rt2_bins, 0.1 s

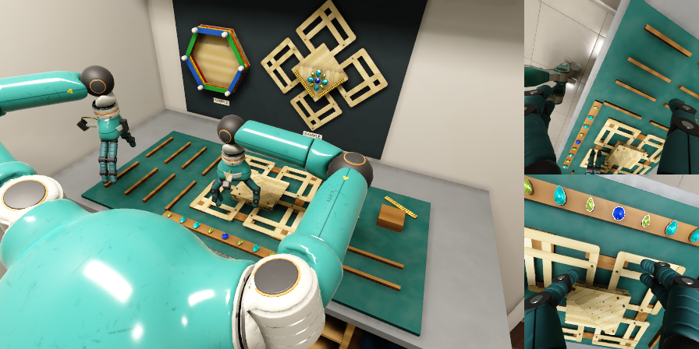R 457 17 889, 1 -1 -100, -22 97 -1, 87, tips 0 -56 146, 12 48 147, -12 49 147. L 392 338 983, 1 0 -100, 94 33 1, 126, tips 0 88 138, 12 -86 139, -12 -87 139. Base. Camera -162 -289 1507, 75 28 -60, 36 -93 2

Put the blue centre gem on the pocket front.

0 112 127 125 128 128 114 113 128 130 128 128 126 125 128 126 125 128 128 128 128 128 128 0 128 128 128 128 128 128 128 128 128 128 128 128
